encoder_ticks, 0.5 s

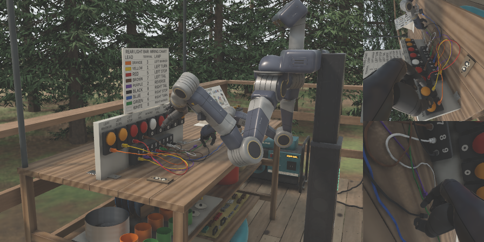R joints 31 10 -46 101 -18 -68 -10, 510 -212 41, 15 -48 -86, 95 30 0, 13, tips 15 27 124, 15 66 125, 6 44 74, -10 40 66, -21 39 60. L joints 83 53 -30 91 95 -110 -108, 402 441 286, 71 0 -71, 1 100 0, 13, tips 15 -27 124, 15 -67 126, 6 -44 74, -10 -41 66, -21 -39 59. Torso joints 646. Base. Camera -224 1534 556, 45 -87 -20, -89 -46 0
2400,2159,1530,3194,1845,1276,1929,13,15,27,124,15,66,125,6,44,74,-10,40,66,-21,39,60,2989,2649,1708,3086,3132,792,817,13,15,-27,124,15,-67,126,6,-44,74,-10,-41,66,-21,-39,59,646,0,0,2048

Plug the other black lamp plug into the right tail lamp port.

2517,2210,1520,3218,1996,1310,1696,13,15,27,124,15,66,125,6,43,74,-10,40,66,-21,39,59,2989,2650,1708,3086,3133,791,817,13,15,-27,124,15,-67,126,6,-44,74,-10,-41,65,-21,-38,59,646,0,0,2048
